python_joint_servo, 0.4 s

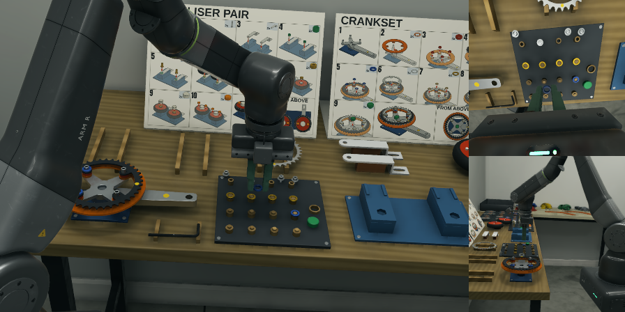R joints 42 43 83 0 55 -36, 401 -399 78, 0 0 -100, -11 -99 0, 17. Torso joints 478. Base. Camera -441 -231 737, 81 -11 -57, -10 -99 5
arm.servo_j([0.737, 0.742, 1.446, -0.003, 0.953, -0.625])
arm.gripper.move(0.017)
torso.move(0.478)
base.move(0.000, 0.000, 0.000)

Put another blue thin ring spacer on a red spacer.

arm.servo_j([0.569, 0.639, 1.567, 0.000, 0.938, -0.459])
arm.gripper.move(0.012)
